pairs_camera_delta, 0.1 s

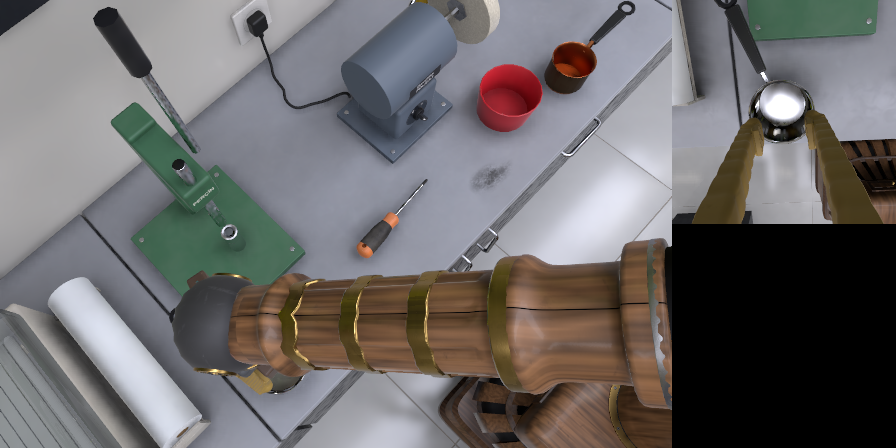R -91 207 812, 5 34 94, 65 -73 23, 56. Camera 968, -5 -34 -94

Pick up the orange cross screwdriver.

position x=+11 y=-16 z=+5 rotation rx=+0.8 ry=+2.9 rz=+7.9
